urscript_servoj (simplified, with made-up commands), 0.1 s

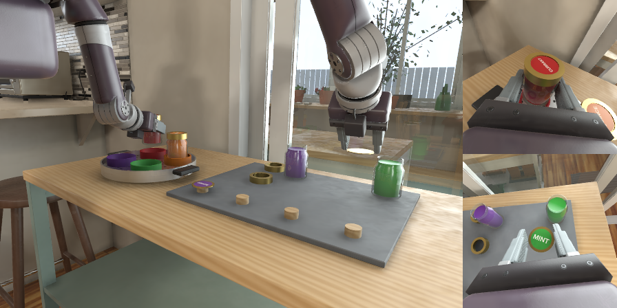R joints 37 43 49 56 103 26 47, 569 -452 137, 70 1 -71, 0 -100 -1, 50. L joints -20 54 54 62 44 -64 172, 588 142 113, 88 34 -32, 36 -93 -1, 59. Torso joints 780. Base. Camera -83 -546 245, 83 51 -22, 52 -85 2
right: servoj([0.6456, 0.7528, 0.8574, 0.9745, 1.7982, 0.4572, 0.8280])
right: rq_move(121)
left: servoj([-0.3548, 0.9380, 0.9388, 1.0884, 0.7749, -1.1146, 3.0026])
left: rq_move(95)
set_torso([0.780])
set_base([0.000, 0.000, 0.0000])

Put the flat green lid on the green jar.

right: servoj([0.6539, 0.8976, 0.6967, 0.9153, 1.7354, 0.3981, 0.9671])
right: rq_move(127)
left: servoj([-0.3549, 0.9370, 0.9403, 1.0891, 0.7744, -1.1186, 3.0042])
left: rq_move(122)
